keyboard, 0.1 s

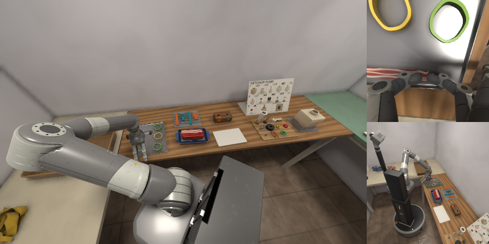R -307 795 474, 0 100 1, 21 1 -98, 9, tips 0 -25 157, 30 124 157, 0 7 160, -30 124 158. Base. Head -62 48. Camera 803, 0 74 67, 100 0 0

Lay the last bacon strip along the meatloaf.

> r1 x3 thumb 0 4 -1 index 0 -1 1 middle 0 0 -1
